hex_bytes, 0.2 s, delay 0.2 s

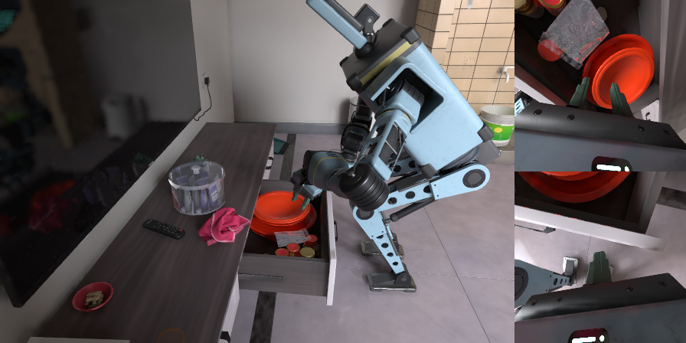R 338 788 1376, -24 97 -7, -29 0 96, 0. L 138 722 1138, -22 94 25, -63 -33 70, 38. Base. Camera 1182, -1 46 89, 100 3 0

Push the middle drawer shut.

8AB8578477FA83F81CFF9800800800800800800A88800800800
